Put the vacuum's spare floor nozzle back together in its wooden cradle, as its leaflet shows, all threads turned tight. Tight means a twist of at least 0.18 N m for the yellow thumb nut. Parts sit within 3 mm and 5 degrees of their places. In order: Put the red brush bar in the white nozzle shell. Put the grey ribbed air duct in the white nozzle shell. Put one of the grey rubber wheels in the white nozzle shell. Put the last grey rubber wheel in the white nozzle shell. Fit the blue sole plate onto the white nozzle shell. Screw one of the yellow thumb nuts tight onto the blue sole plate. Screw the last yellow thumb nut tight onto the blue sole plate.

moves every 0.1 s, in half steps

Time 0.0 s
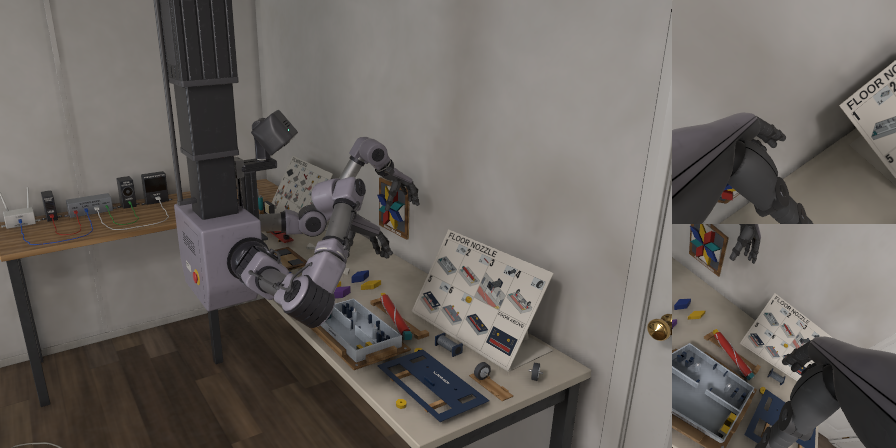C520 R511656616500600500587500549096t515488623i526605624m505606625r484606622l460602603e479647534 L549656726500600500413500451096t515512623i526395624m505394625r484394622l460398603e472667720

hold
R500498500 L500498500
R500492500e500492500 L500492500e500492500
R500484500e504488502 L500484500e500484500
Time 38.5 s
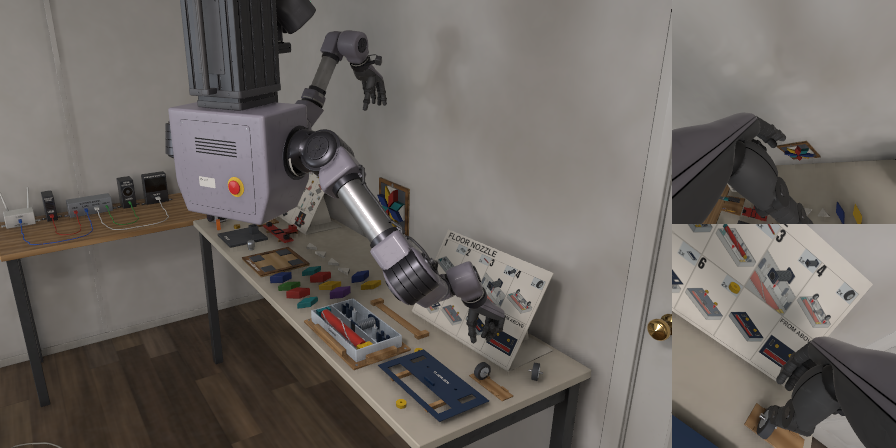C520 R592710597492600497588509546029t515525624i522568625m505569625r489540566l473538560e533628522 L526572732500600500449500414096t515512623i526395624m505394625r484394622l460398603e462582688

R573504470501576494500
R573504472499576492500
R573506472499576492500
R573508470499576492500
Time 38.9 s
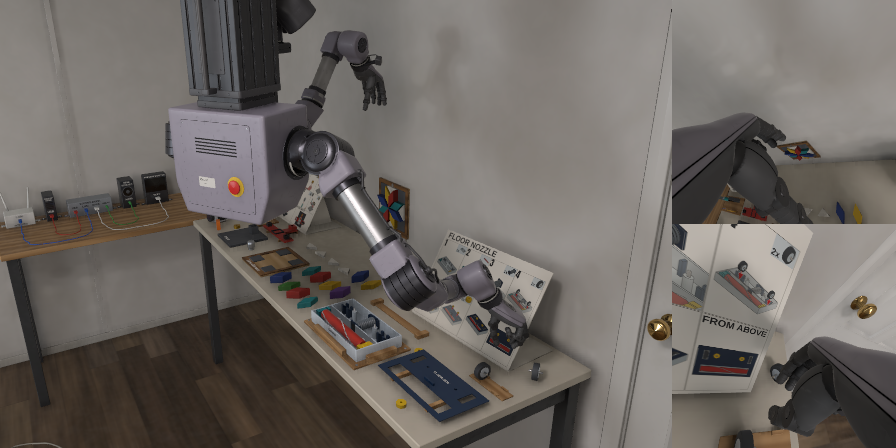C520 R606710592495600500600505501029t515525624i522568625m505569625r489540566l473538560e533636531 L526572732500600500449500414096t515512623i526395624m505394625r484394622l460398603e462582688

R575510470497576494500
R572510472495572494500
R560512480496558496500
R543512483498538496500
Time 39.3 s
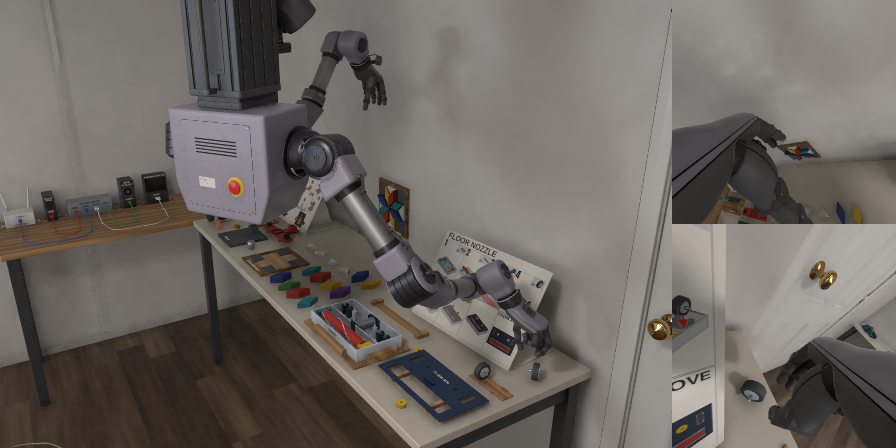C520 R622713586499600501587501450029t515525624i522568625m505569625r489540566l473538560e537643547 L526572732500600500449500414096t515512623i526395624m505394625r484394622l460398603e462582688

R527510489498522498500
R512506495
R504502500
hold
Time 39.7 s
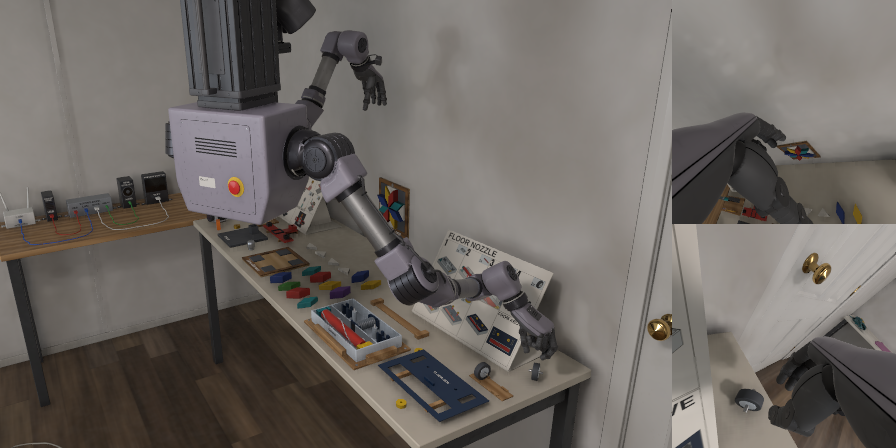C520 R625713585500600500583500445029t515525624i522568625m505569625r489540566l473538560e538645553 L526572732500600500449500414096t515512623i526395624m505394625r484394622l460398603e462582688

hold
hold
hold
R505512506500494500500t500501500
R509526511500488500500m500499500
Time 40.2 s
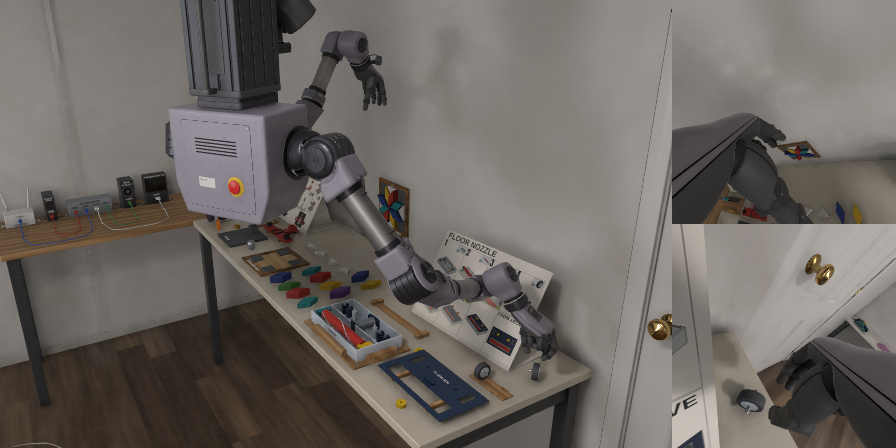C520 R625714586500600500584500446029t515525624i522568625m505569625r489540566l473538560e538645554 L526572732500600500449500414096t515512623i526395624m505394625r484394622l460398603e462582688

R514536517500484500500
R516542518500482500500
R512542515500488498500
R503540508500494498500
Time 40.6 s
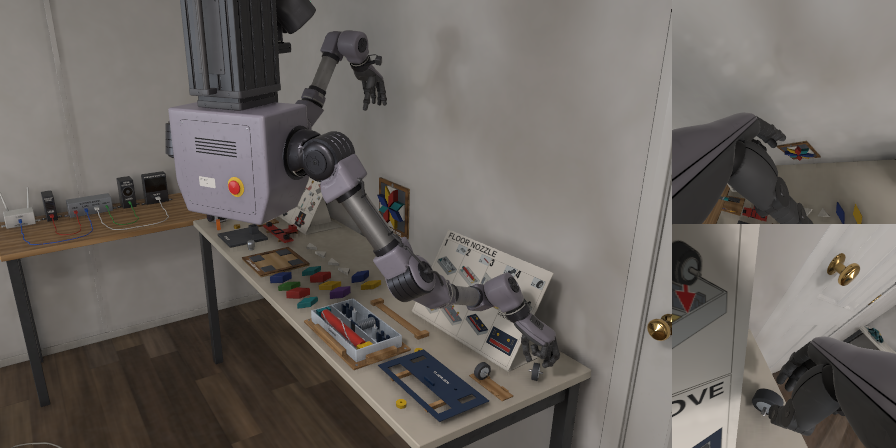C520 R628722589500600500590500456028t515525624i522568625m505568625r489540566l473538560e538648562 L526572732500600500449500414096t515512623i526395624m505394625r484394622l460398603e462582688

R500528502
R500516500
R502506500
hold
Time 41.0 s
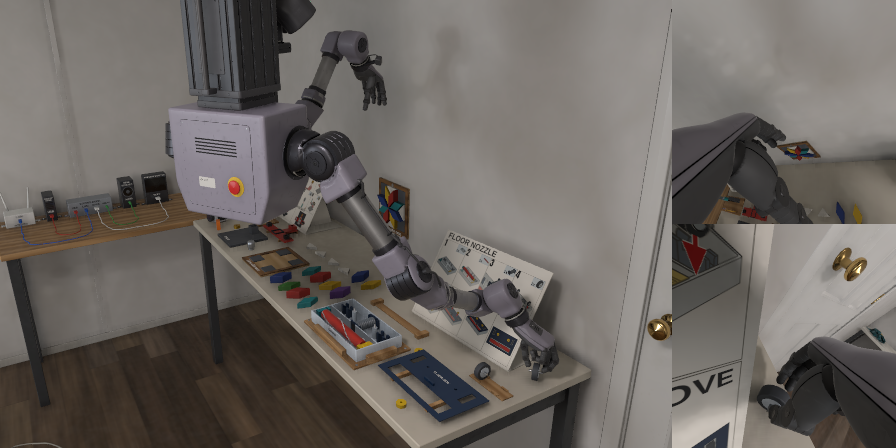C520 R628727589500600500590500456027t515525624i522568625m505568625r489540566l473538560e537648565 L526572732500600500449500414096t515512623i526395624m505394625r484394622l460398603e462582688

hold
Rt500501500m500498500
Rt500505500i500497500m500495500
Rm500495500
Rt500504500i500496500m500495500
Rt500504500i500496500m500495500
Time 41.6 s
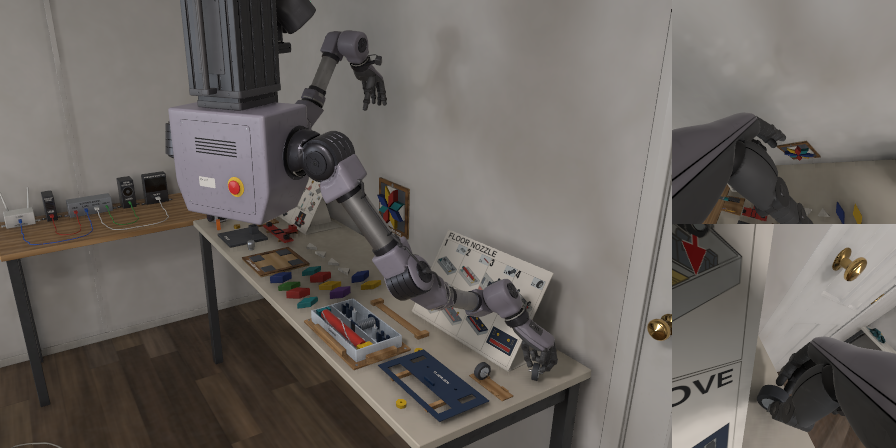C520 R628727589500600500590500456019t515530624i522566625m505562625r489540566l473538560e537649565 L526572732500600500449500414096t515512623i526395624m505394625r484394622l460398603e462582688

Rm500495500
Rt500504500i500496500m500495500
Rt500499500i500496500m500500499
Ri500496500m500500499
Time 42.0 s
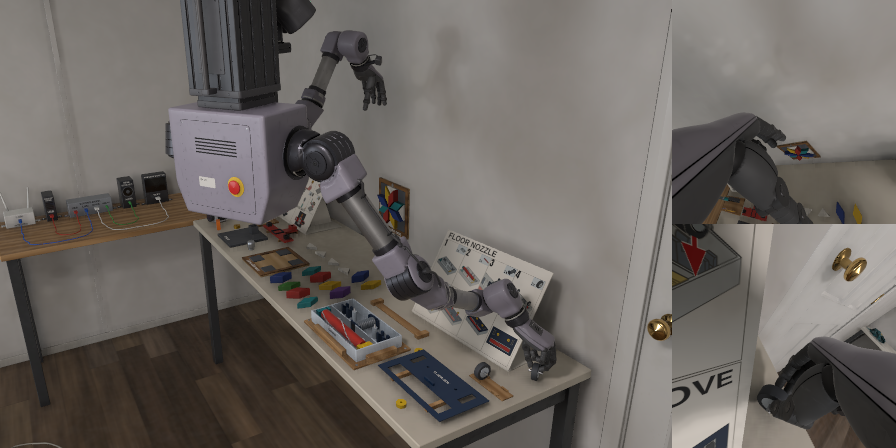C520 R628727589500600500590500456014t515531625i522561625m505560626r489540566l473538560e537648565 L526572732500600500449500414096t515512623i526395624m505394625r484394622l460398603e462582688

Ri500496500
Rt500504499i500500499m500498499
Rt501512497i500498499m500495498r500500498l500500498
Rt502518495i500495498m500493497r500500497
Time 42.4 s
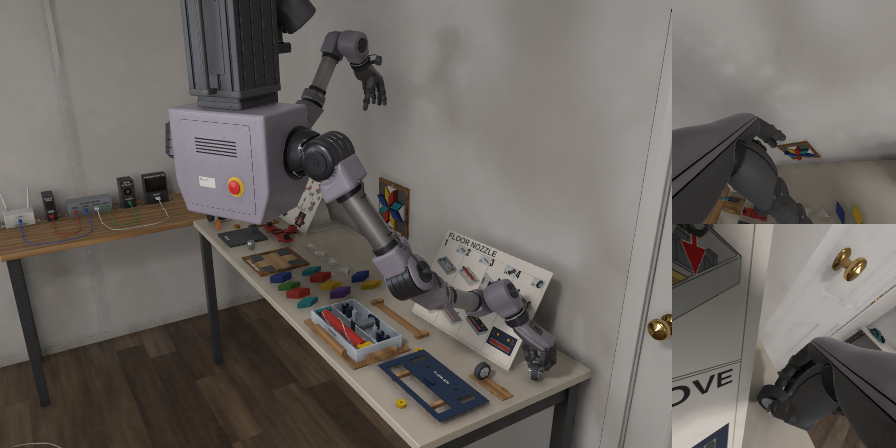C520 R628727589500600500590500456013t515532624i522560625m505559625r489540566l473538560e537649565 L526572732500600500449500414096t515512623i526395624m505394625r484394622l460398603e462582688

Rt502518495i499492498m500492497l500500497
Rt502516495r500500497
Ri499491497m500491496r500500497l500500498
Rl500500498
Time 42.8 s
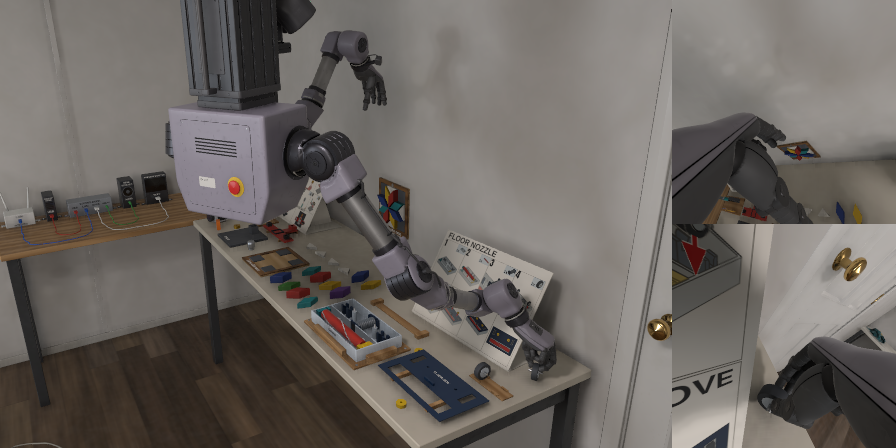C520 R628727589500600500590500456011t515534624i522560625m505559625r489540562l473538557e537649565 L526572732500600500449500414096t515512623i526395624m505394625r484394622l460398603e462582688

Rr500500497l500500498
hold
R500498500r500501497l500500498
R500486500
R498470500
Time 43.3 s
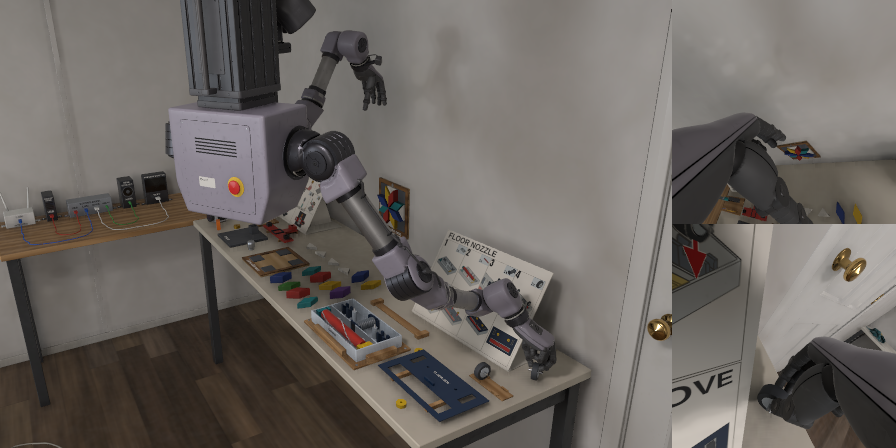C520 R628726589500600500590500456011t515533624i522560625m505559625r488541558l473538554e537648564 L526572732500600500449500414096t515512623i526395624m505394625r484394622l460398603e462582688

R494446499r500501498l500501498
R486428499
R468428501
R450442503
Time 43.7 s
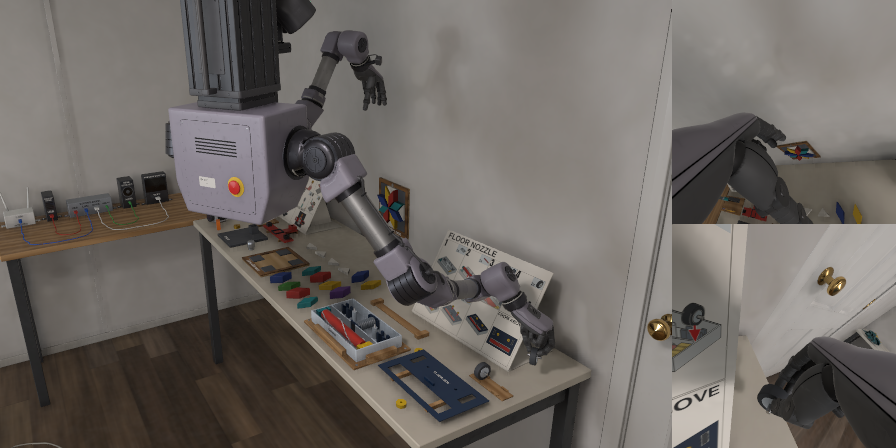C520 R625713589501600500590499456011t515533624i522560625m505559625r488542556l473538552e537645552 L526572732500600500449500414096t515512623i526395624m505394625r484394622l460398603e462582688

R446470504t501515495r500501500l500501499
R456490503
R472502503
R490502501
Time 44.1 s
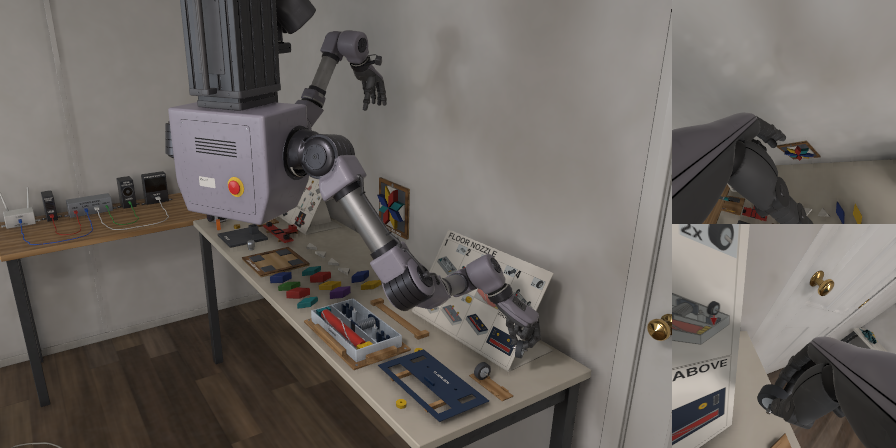C520 R616709590501600500590499456011t515533624i522560625m505559625r488543556l472539551e534644545 L526572732500600500449500414096t515512623i526395624m505394625r484394622l460398603e462582688

hold
hold
B497500503
B488499511
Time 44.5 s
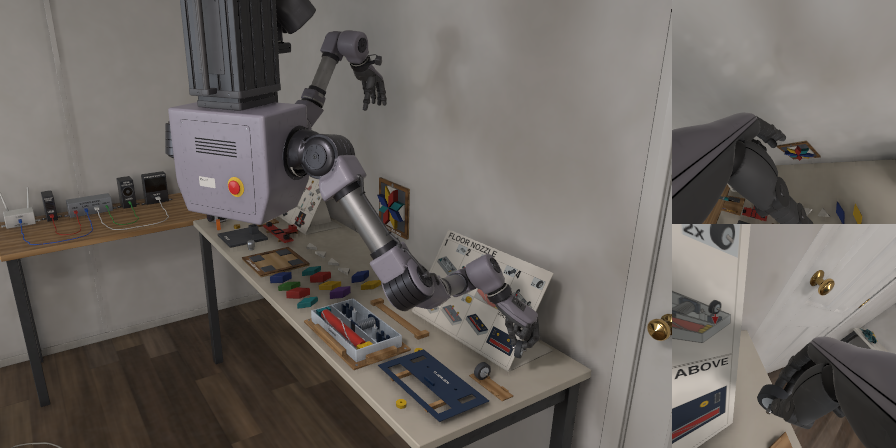C520 R616709590500600500590500456011t515533624i522560625m505559625r488543556l472539551e534644545 L526572732500600500449500414096t515512623i526395624m505394625r484394622l460398603e462582688

B474498523
B460496534
B449494544
B442492550
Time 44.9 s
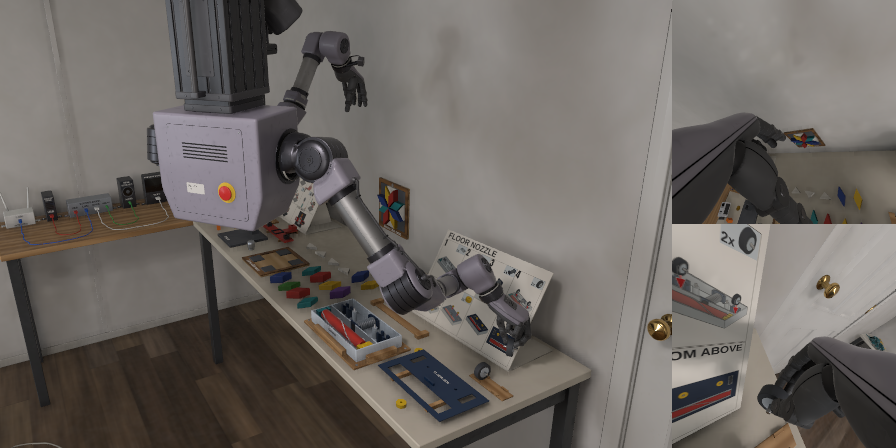C520 R610709592500600500593500463011t515533624i522560625m505559625r488543556l472539551e533644540 L510572727500600500456500410096t515512623i526395624m505394625r484394622l460398603e447582676

B437491555
B436491556
B440492553
B445492549
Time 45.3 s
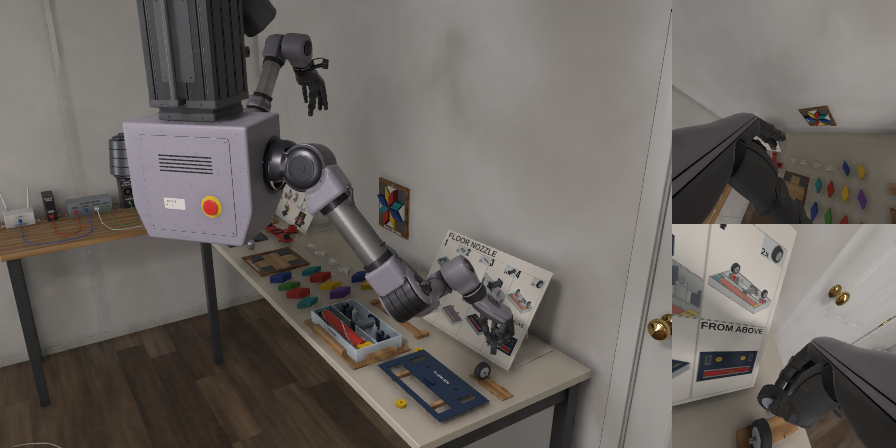C520 R600709595500600500598500478011t515533624i522560625m505559625r488543556l472539551e531644531 L480572713500600500470500405096t515512623i526395624m505394625r484394622l460398603e425583652

B454494541
B466496530
B479498519
hold
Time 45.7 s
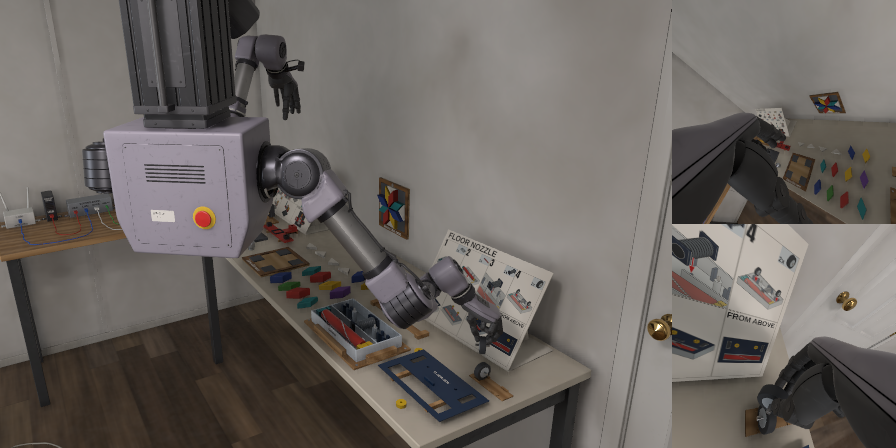C520 R592709596500600500599500489011t515533624i522560625m505559625r488543556l472539551e531644526 L459572699500600500481500402096t515512623i526395624m505394625r484394622l460398603e414583636

hold
hold
hold
hold
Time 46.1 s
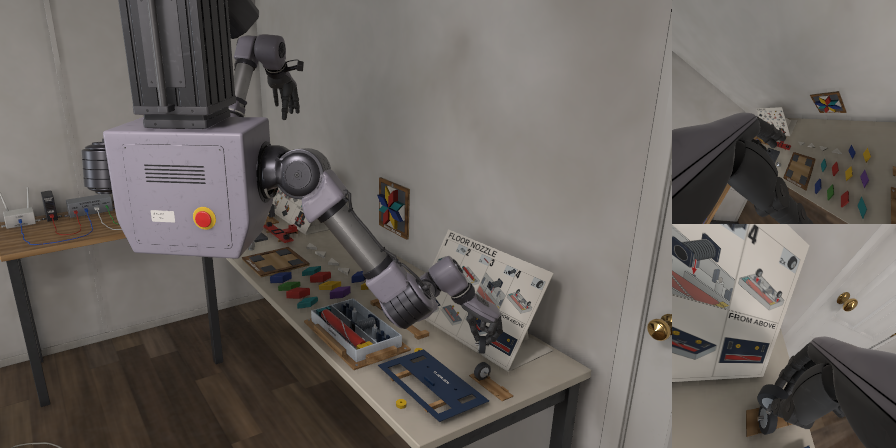C520 R592709596500600500599500490011t515533624i522560625m505559625r488543556l472539551e531644526 L459572700500600500481500402096t515512623i526395624m505394625r484394622l460398603e414582637

R483496510500484502500
R464492522501466506500
R447492532499446510500
R438494539497434512500
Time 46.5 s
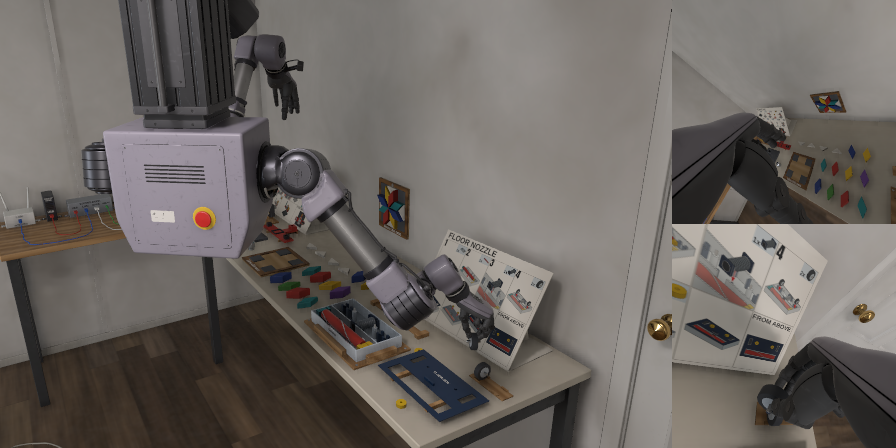C520 R585708600497600499599504512011t515533624i522560625m505559625r488543556l472539551e531642522 L459572699500600500481500402096t515512623i526395624m505394625r484394622l460398603e414582636

R430496544497426512500
R424496546497422512500
R426498546495424511500
R425500548493424511500
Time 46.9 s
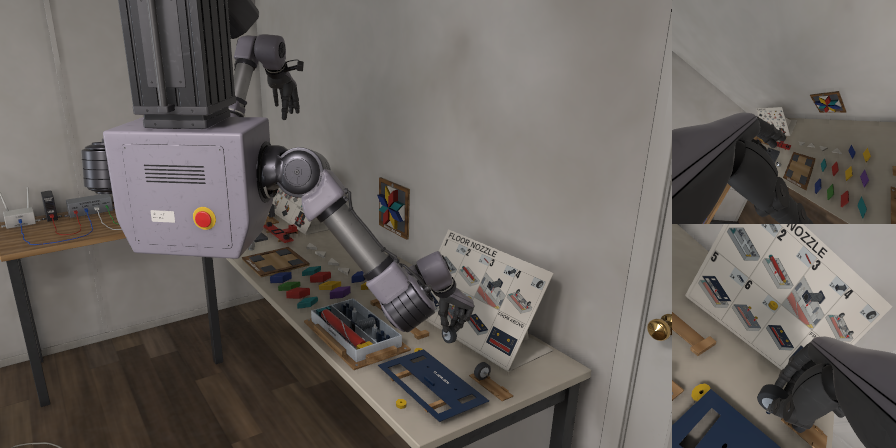C520 R572707608491599493582511555011t515533624i522560625m505559625r488543556l472539551e531642520 L459572699500600500482500402096t515512623i526395624m505394625r484394622l460398603e414582636

R423500550491426509500
R423500550491426509500
R419504551489422507500
R419504549488424505500
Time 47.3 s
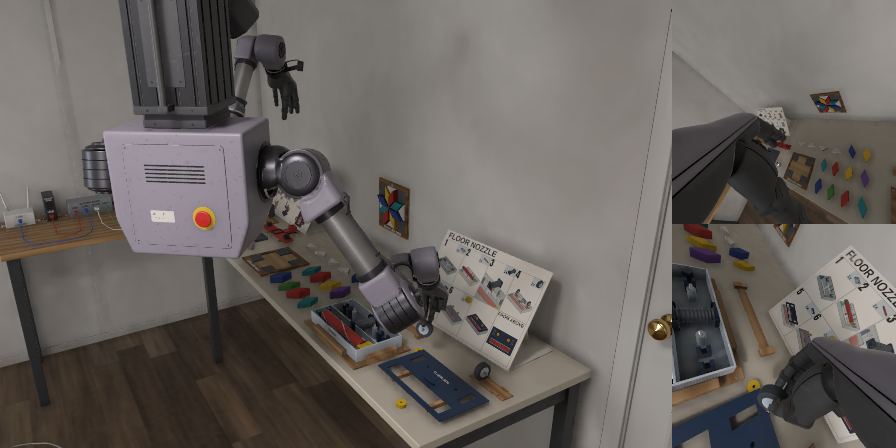C520 R556707617492598482542520589011t515533624i522560625m505559625r488543556l472539551e525648528 L459572699500600500482500402096t515512623i526395624m505394625r484394622l460398603e414582636

R415506551488424503500
R417508549488424501500
R415514551486422499500
R418516547488428497500
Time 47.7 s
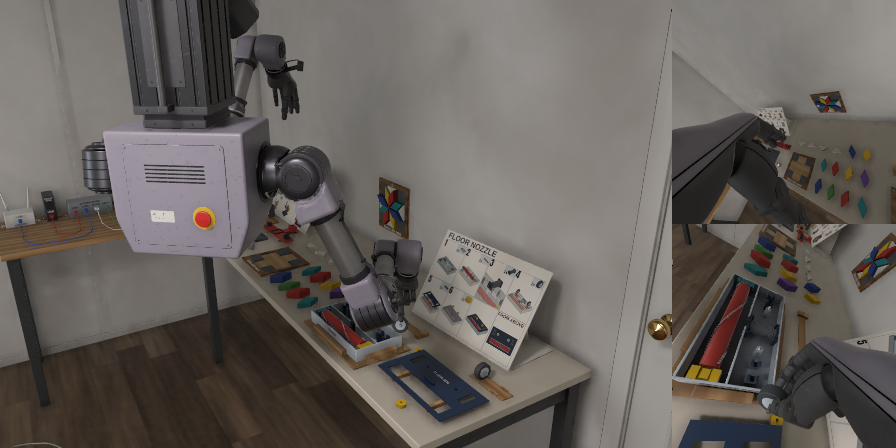C520 R537709628506595471483530594011t515533624i522560625m505559625r488543556l472539551e513656544 L459572699500600500482500402096t515512623i526395624m505394625r484394622l460398603e414582636

R430516542490442497500
R449514530494460499500
R473510515498480498500
R488506505
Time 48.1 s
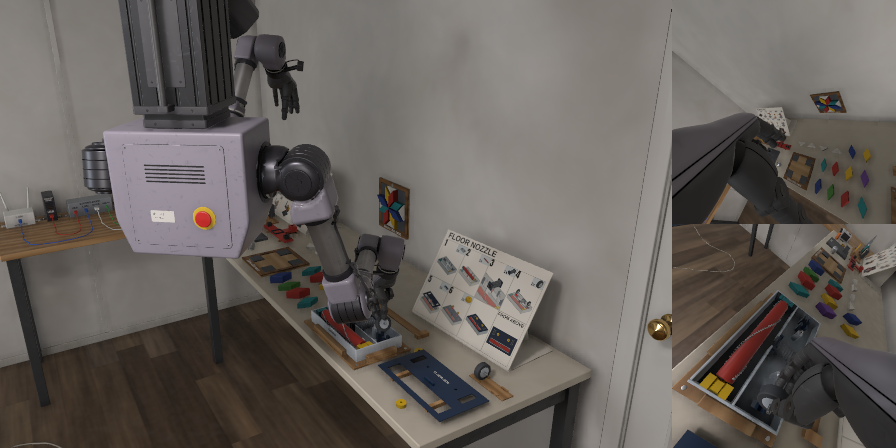C520 R525712634517594470455535582011t515533624i522560625m505559625r488543556l472539551e501659556 L459572699500600500482500402096t515512623i526395624m505394625r484394622l460398603e414582636

R496502502500500500500
R500500502
hold
hold
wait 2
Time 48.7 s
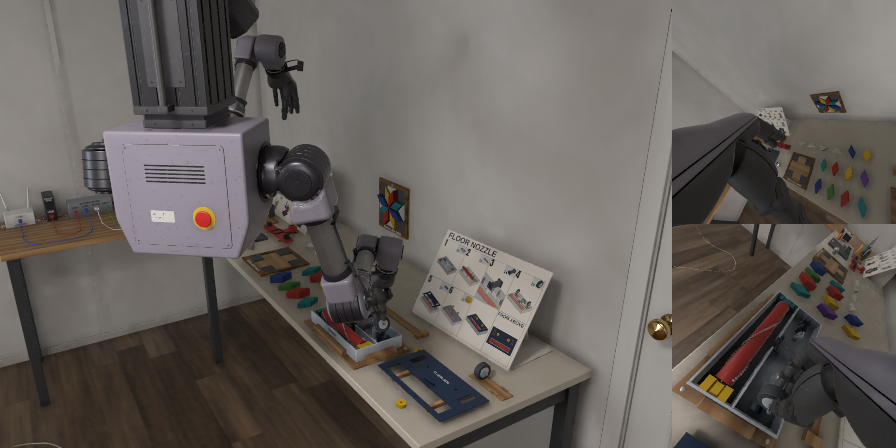C520 R525713635517594470455535582011t515533624i522560625m505559625r488543556l472539551e501659556 L459572699500600500481500402096t515512623i526395624m505394625r484394622l460398603e414582636

R502508500500498502500
R504514500502496502500
R504516500502496502500
R500514500
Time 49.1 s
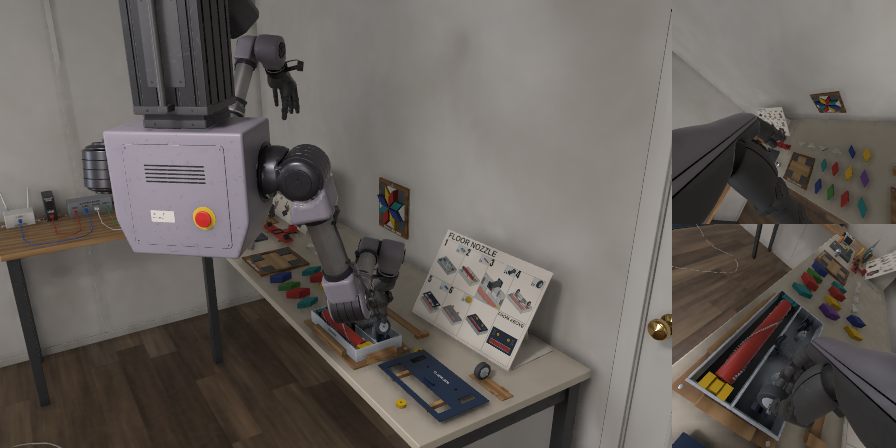C520 R525715634517594471453534582011t515533624i522560625m505559625r488543556l472539551e501659556 L459572699500600500482500402096t515512623i526395624m505394625r484394622l460398603e414582636

R500508502504500502500
R500504502509500505500
R505506491519500510500
R508508485530500515500
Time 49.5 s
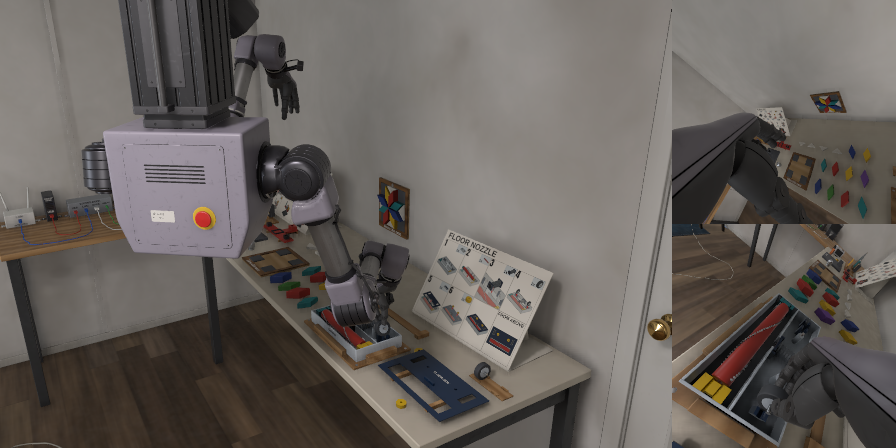C520 R526717634512597480452523584011t514533624i522560625m505559625r488543556l472539551e504659552 L459572699500600500482500402096t515512623i526395624m505394625r484394622l460398603e414582636

R510514479534500517500
R510516481532500519500
R507520487524500514500
R505520493515500508500
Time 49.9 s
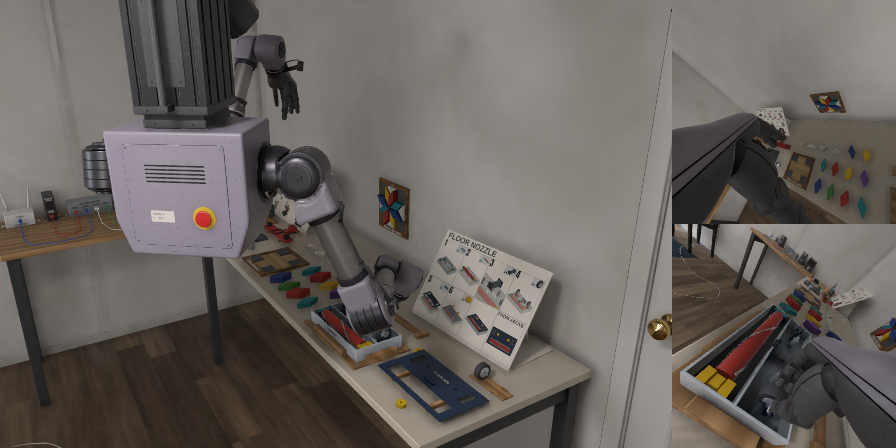C520 R527720632502600498450502587011t514533624i522560625m505559625r488543556l472539551e513656539 L459572699500600500482500402096t515512623i526395624m505394625r484394622l460398603e414582636

R500518498
R502510498
R500506500
hold
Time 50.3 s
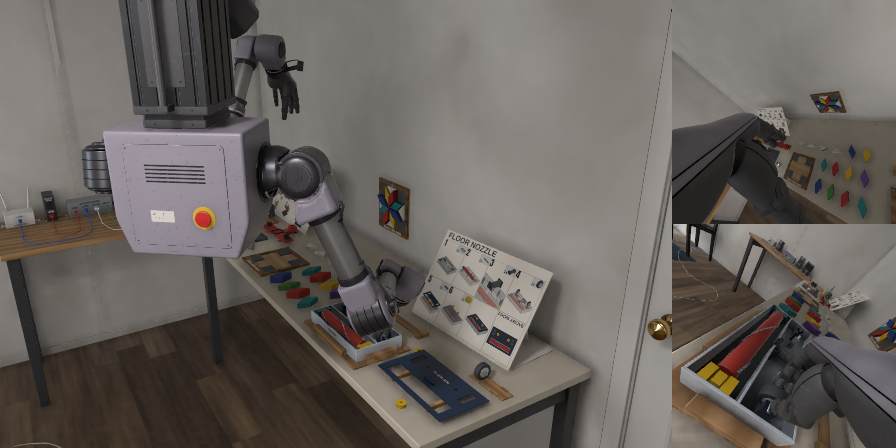C520 R527722632500600501450499587011t514533624i522559625m505559625r488543556l472539551e513656538 L459572699500600500482500402096t515512623i526395624m505394625r484394622l460398603e414582636

hold
hold
Rt501508498i500496499m500495498
Rt500499500i500499500m500499500
Ri500501500m500501500
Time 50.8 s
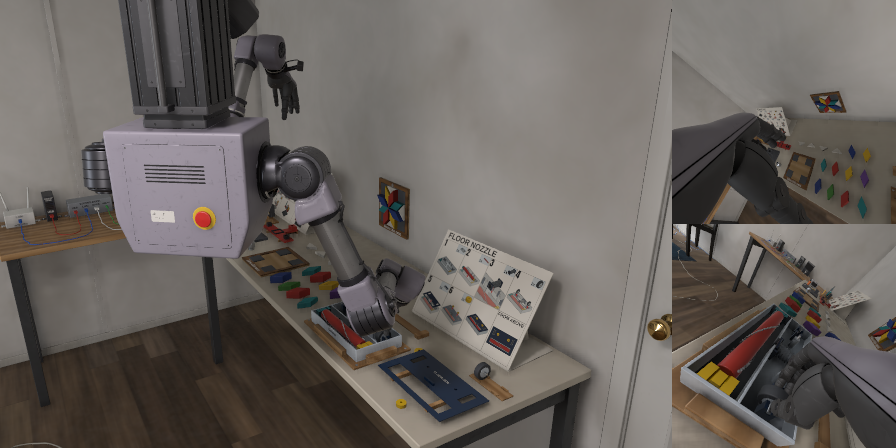C520 R527722632500600501450499587012t514532624i522560625m505559625r488543556l472539551e513656538 L459572699500600500482500402096t515512623i526395624m505394625r484394622l460398603e414582636

hold
Rt500500499i500501500m500501500
Rt500499500i500502500m500501500
Rt500497500i500504500m500504500
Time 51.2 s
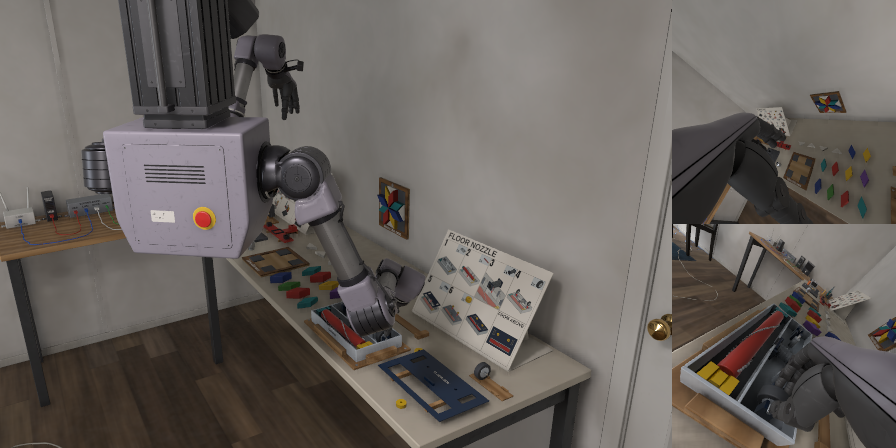C520 R527722632500600501450499587015t514531624i522561625m505561625r488543556l472539551e513656538 L459572699500600500481500402096t515512623i526395624m505394625r484394622l460398603e414582636

hold
Ri500502500r500499501l500500501
Rm500502500r500499505l500499504
R500490500t501500500i500501500r500497507l501498505
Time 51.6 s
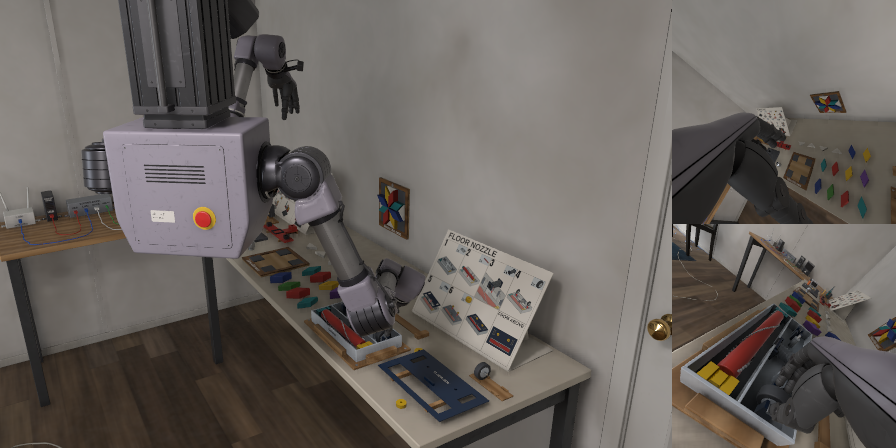C520 R527722632500600501450499587021t514528624i522564625m505565625r488542557l472539552e513656538 L459572699500600500482500402096t515512623i526395624m505394625r484394622l460398603e414582636

R500474500r500498507l500498505
R517462490t501497500i500504500m500503500r500499505l500499505
R545456471m500504500r500500503
R572462454t500497500m500503500
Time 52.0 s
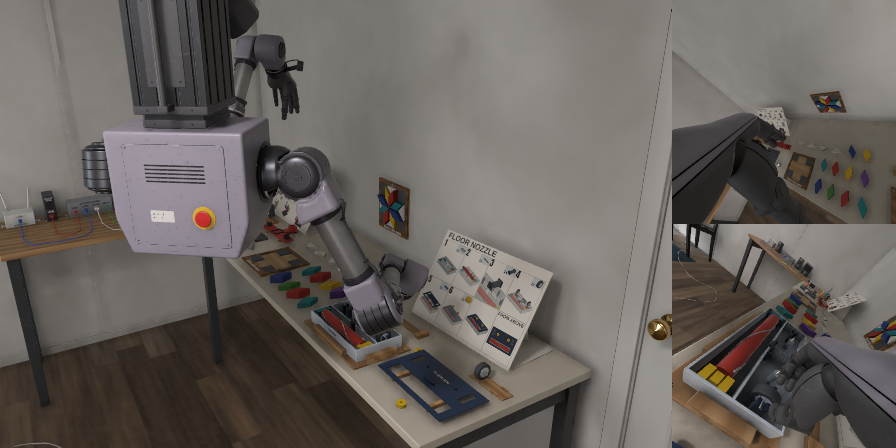C520 R531716629500600501450499587026t515526624i522568625m505567625r489540565l473537559e519653534 L459572699500600500482500402096t515512623i526395624m505394625r484394622l460398603e414582636

R583474447498502500500
R587484447
R587488445
R585492447
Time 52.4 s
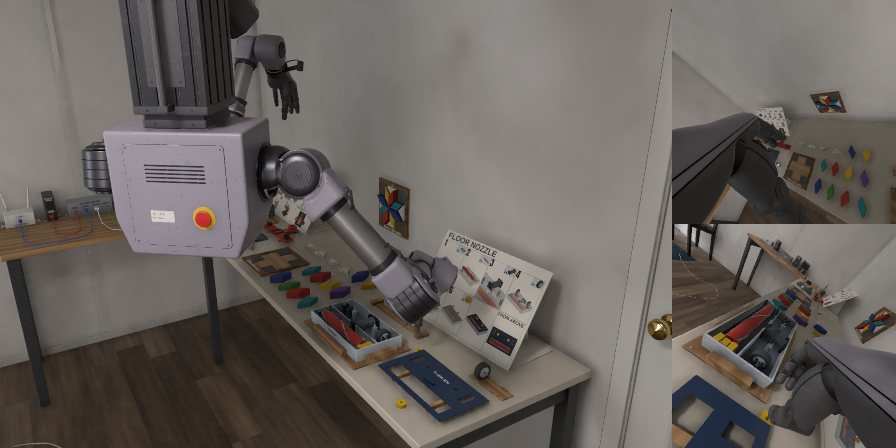C520 R549711618500600500451500587028t515525624i522568625m505569625r489540566l473537559e536639526 L459572699500600500481500402096t515512623i526395624m505394625r484394622l460398603e414582636

R587494445
R587496447500502500500
R587498445
R583500447
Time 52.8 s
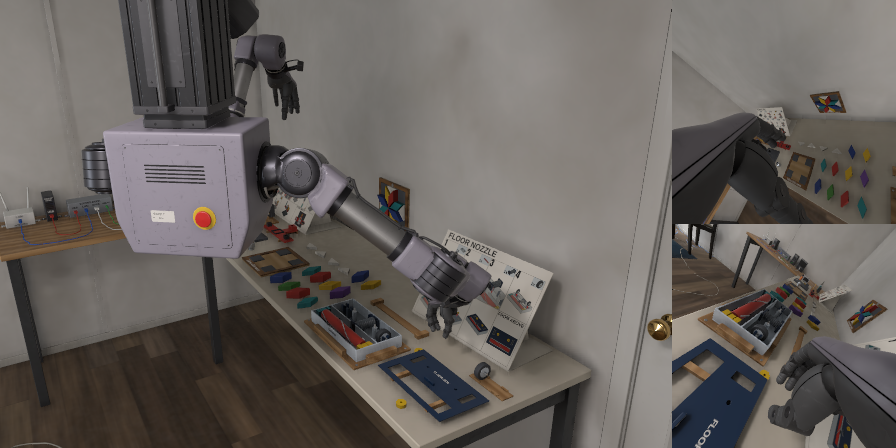C520 R565710609500600501452500587029t515525624i522568625m505569625r489540566l473537559e547626523 L459572699500600500481500402096t515512623i526395624m505394625r484394622l460398603e414582636

R585500445
R587502445498500500500
R587506447498502500500
R575508452
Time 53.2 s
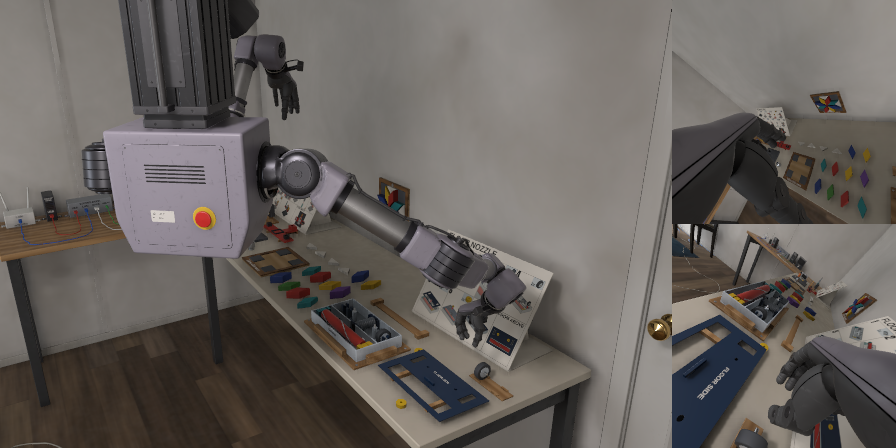C520 R586711596500600500452500588029t515525624i522568625m505569625r489540566l473537559e551621527 L459572699500600500482500402096t515512623i526395624m505394625r484394622l460398603e414582636

R558508462
R536506476
R519504488
R508502495
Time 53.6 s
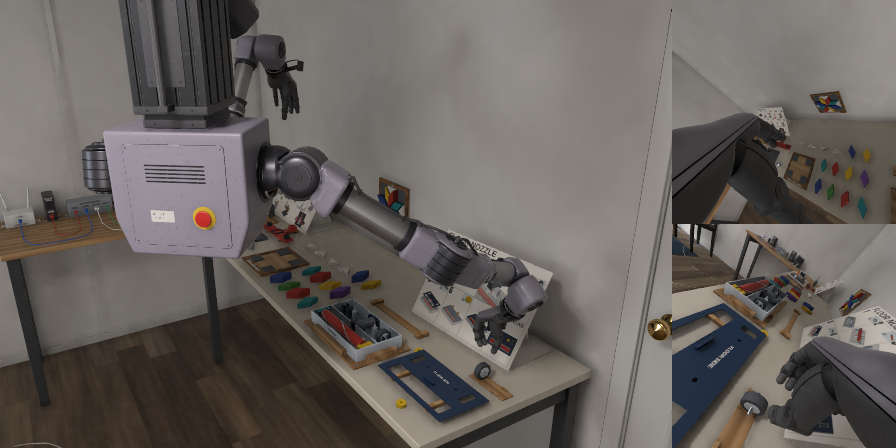C520 R594712590500600500452500588029t515525624i522568625m505569625r489540566l473537559e551623533 L459572699500600500482500402096t515512623i526395624m505394625r484394622l460398603e414582636

hold
R500500500
hold
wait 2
R496514500
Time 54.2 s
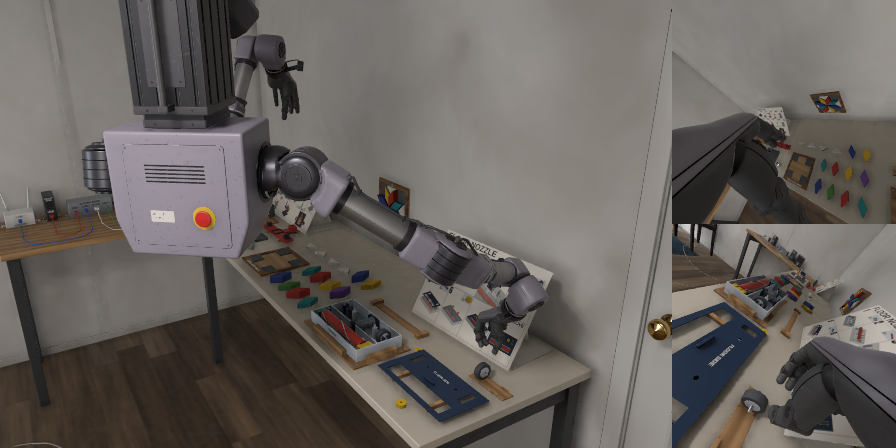C520 R595712590500600500452500588029t515525624i522568625m505569625r489540566l473537559e551623533 L459572699500600500481500402096t515512623i526395624m505394625r484394622l460398603e414582636

R490528499500502500500t500501500m500499500
R484540500
R486546499500502500500
R490544501
